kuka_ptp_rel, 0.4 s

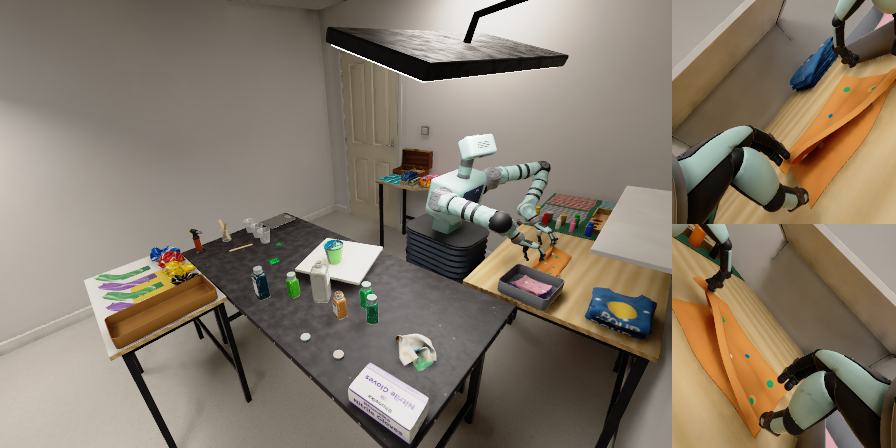R joints 96 28 -103 118 49 -94 142, 446 41 841, 25 7 -96, 92 29 26, 40, tips 13 13 105, 18 65 105, 3 66 105. L joints 84 82 -113 140 15 -72 133, 425 242 839, 26 -3 -96, -96 11 -26, 40, tips 13 -13 105, 17 -65 105, 4 -65 105. Torso joints 210. Base. Camera 908 -1463 1704, -74 53 -42, 61 79 -8

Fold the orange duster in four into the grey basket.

R: PTP_REL {A1 5.95, A2 5.14, A3 0.83, A4 -2.27, A5 0.52, A6 21.99, A7 -19.77}
R: GRIP(40.1)
L: PTP_REL {A1 10.74, A2 4.67, A3 -3.04, A4 -1.90, A5 6.03, A6 20.86, A7 -20.09}
L: GRIP(39.7)
